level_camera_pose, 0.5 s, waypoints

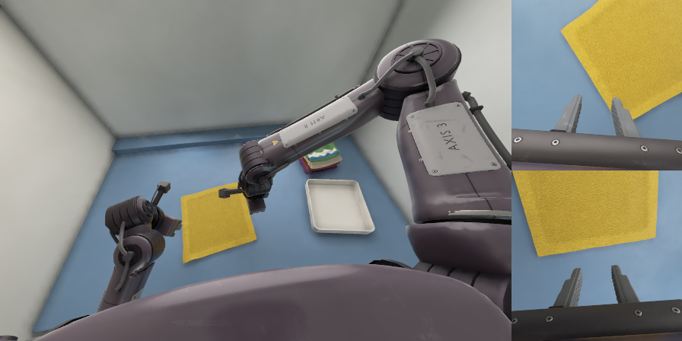R -14 564 274, -8 98 20, -25 -21 95, 40. L -274 550 191, -4 97 25, 93 13 -34, 41. Base. Camera 688, 0 80 59, 100 0 0
R496641318492598520475479595040 L432637298496597525593513466041 B500500500

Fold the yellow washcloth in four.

R495640322492598520475479595040 L431637298496597525593513465041 B500501500
